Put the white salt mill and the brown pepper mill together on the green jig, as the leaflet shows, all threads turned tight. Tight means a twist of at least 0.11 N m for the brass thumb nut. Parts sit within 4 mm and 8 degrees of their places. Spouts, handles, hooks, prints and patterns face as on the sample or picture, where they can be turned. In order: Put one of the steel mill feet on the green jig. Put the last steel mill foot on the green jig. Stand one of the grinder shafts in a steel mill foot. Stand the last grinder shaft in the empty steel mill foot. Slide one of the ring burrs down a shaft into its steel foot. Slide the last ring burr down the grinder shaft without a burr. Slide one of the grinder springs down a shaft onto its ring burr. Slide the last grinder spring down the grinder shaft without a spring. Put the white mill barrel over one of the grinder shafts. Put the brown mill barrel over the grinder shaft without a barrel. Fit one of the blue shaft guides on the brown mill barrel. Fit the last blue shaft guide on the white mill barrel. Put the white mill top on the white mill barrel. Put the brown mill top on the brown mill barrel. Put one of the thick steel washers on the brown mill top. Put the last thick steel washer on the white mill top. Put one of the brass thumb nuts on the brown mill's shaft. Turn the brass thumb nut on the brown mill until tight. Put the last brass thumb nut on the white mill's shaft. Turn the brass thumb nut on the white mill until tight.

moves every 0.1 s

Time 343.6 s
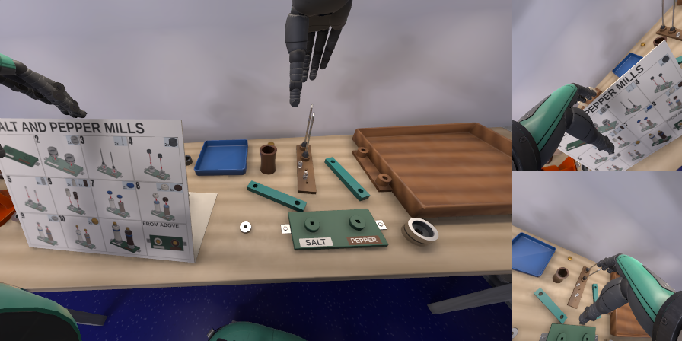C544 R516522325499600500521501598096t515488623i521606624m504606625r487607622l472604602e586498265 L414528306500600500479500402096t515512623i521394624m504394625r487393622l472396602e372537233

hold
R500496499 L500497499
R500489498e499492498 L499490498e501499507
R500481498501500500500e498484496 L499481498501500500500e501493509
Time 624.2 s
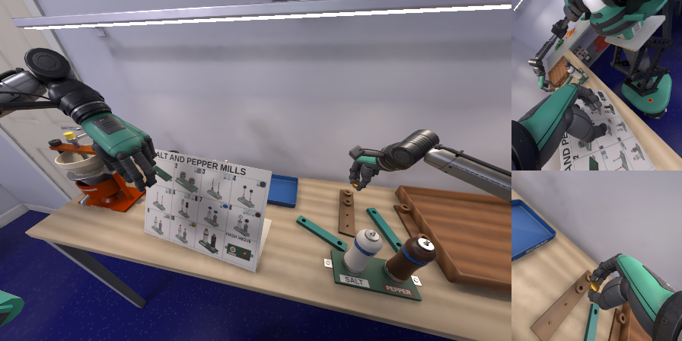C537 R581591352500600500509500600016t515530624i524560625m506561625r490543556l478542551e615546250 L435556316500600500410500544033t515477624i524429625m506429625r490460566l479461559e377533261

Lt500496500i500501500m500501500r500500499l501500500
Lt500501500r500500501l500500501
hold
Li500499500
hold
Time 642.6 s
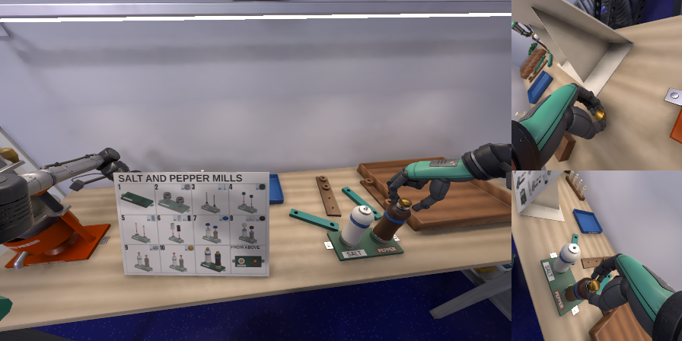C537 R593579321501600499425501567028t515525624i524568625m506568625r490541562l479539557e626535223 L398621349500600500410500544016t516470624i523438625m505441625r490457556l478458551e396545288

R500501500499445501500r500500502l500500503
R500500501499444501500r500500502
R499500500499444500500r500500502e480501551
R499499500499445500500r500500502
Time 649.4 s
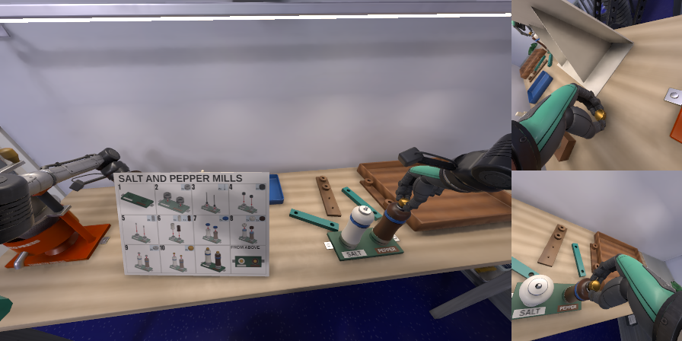C537 R593579321500600500536500593017t514531624i523562625m506563626r490543556l478542551e626534223 L398621349500600500410500544015t515470624i524438625m506441625r490457556l478458551e396546288

R500499500500520500500t500499500i500501500m500501500r500499500
R500499500500505500500t500499500i499501501m500501500
R500499500499490500500t500498500i499502501m500502500
R500500500499475500500t501498500i500503500m500502500
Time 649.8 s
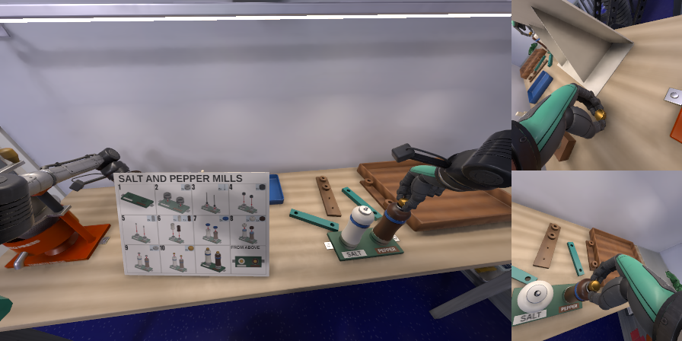C537 R593579321500600499541500591022t514528625i523564626m507565626r490542556l478542551e626534225 L398621349500600500410500544015t515470624i524438625m506441625r490457556l478458551e396546288

R500500499499464500500t501496500i500505500m500505500r500500501l500499501
R501500499499457500500m500503500r500500504l500500503
R501501500499453501500t500498500i500502500r500499504l500499504
R501501500500452501500m500500499r500498507
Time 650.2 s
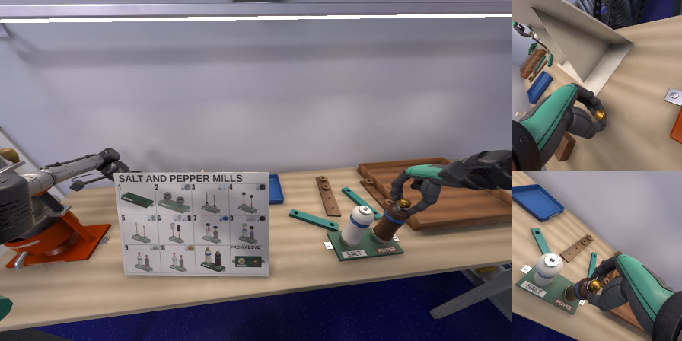C537 R593579321501600499479502598029t515525625i523568626m507568626r490541560l478541554e627535218 L398621349500600500410500544015t515470625i524439625m506441625r490457556l478458551e396546288

R501500500500451501500r500499505l501497504e500499506 Lt502488497i498508498m500504499
R501500500500450501500t500501500l501498503 Lt502490497m500503499
R500499501499448501500r500500502l501499503
R499500501499445501500r500500502 Lt502489497
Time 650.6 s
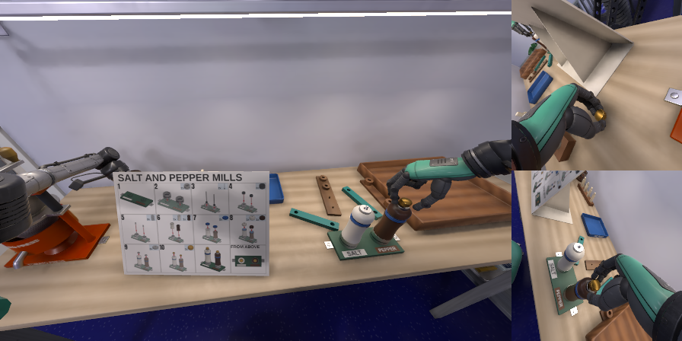C537 R593579320501600499418501557028t515526625i523568626m507568625r490540565l479539558e626534225 L398620349500600500410500544016t515470624i523438625m506441625r490457556l478458551e395545288

R499500501499444501500l500500502 Lt501489497
R500500500499444501500e482501549
R500500500499445500500
R500499500499447500500
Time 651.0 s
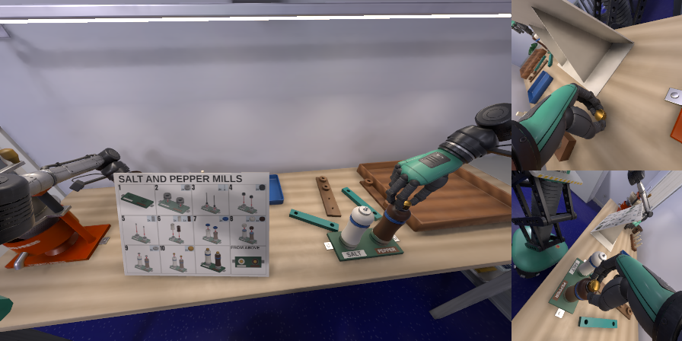C537 R593579321500600500401500489028t515526625i523568626m507568625r490540566l479539560e619536245 L398621349500600500410500544016t515470624i523438625m506441625r490457556l478458551e396546288

R500500500499453500500
R500499500499462500500t500506500i501494500m500495500e480496529 Li499508497
R500499500499473499500 Lt501488497m500504498
R500500500499486498500t500506500i500493500m500495500 Lt501487497i499509497
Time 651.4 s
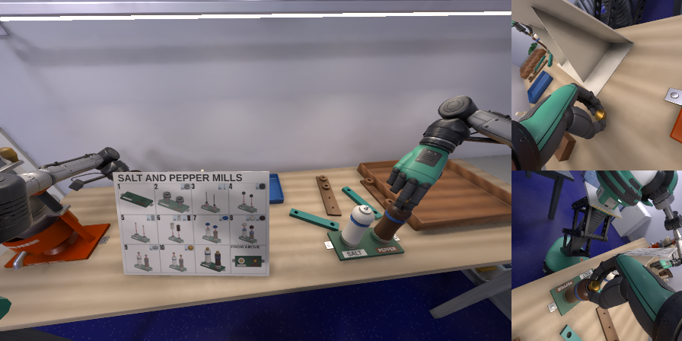C537 R593579321499600500424499436020t515530625i524564626m507564625r490540566l479539560e611535258 L398620349500600500410500544016t515470624i523438625m506441625r490457556l478458551e396545288

R500499500500502499500t500501499i500495499m500495500 Lt501486496i499510497m500505498
R500500499500517499500i500498499m500495500 Lt501488497i499508498m500504499
R501501499500530499500t501507498i499496498m500499499 Lt501489497
R501500500501541499500t502513497i499495499m500499499r500500498l500501498e521502469 Lt501490498m500503499
